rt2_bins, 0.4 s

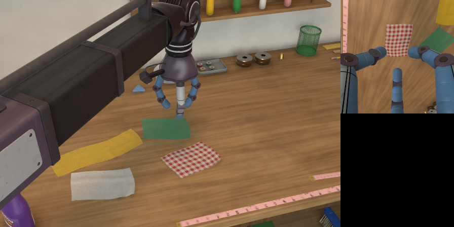R 774 8 1008, 0 0 -100, 81 58 0, 40, tips 0 -28 147, 24 14 147, -24 14 147. Camera 84 -362 1580, 69 39 -60, 49 -87 0

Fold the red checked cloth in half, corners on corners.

0 128 128 96 128 128 128 182 128 128 128 128 128 128 128 128 128
